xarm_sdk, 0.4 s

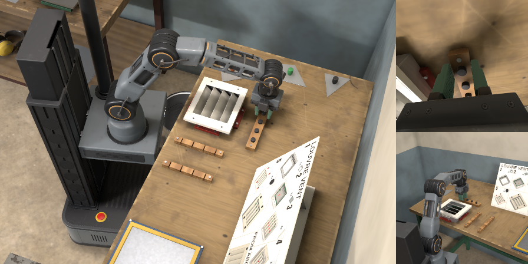R 554 -3 33, 0 -1 -100, 97 -26 0, 32. Base. Camera 433 -1068 1386, -6 57 -82, 99 11 1
arm.set_servo_cartesian([553.6, -2.5, 33.4, -179.9, 0.4, 74.8])
arm.set_gripper_position(288)
base.move(0.0, 0.0, 0.0)

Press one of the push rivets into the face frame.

arm.set_servo_cartesian([553.6, -2.5, 33.2, -179.9, 0.4, 74.8])
arm.set_gripper_position(0)
base.move(-0.1, 0.0, 0.0)
